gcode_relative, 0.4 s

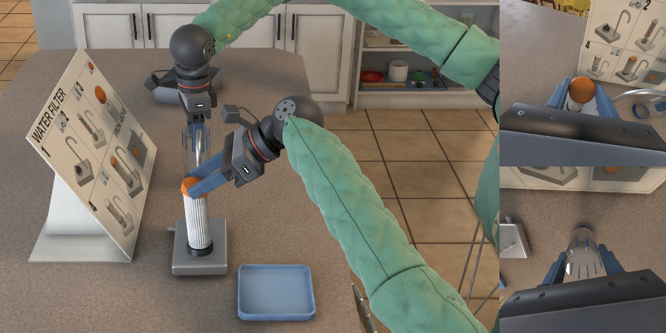R 819 -60 113, 0 0 -100, 24 -97 0, 58. L 805 202 172, 81 -5 -58, -6 -100 0, 47. Camera 749 1159 781, -3 -86 -52, -100 3 1

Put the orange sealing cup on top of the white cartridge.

T1 G91 G1 X0.0 Y-0.1 Z0.0 A0.0 B0.0 C0.0 S48.5
T2 G91 G1 X0.5 Y0.0 Z-5.6 A0.7 B9.2 C0.1 S37.7
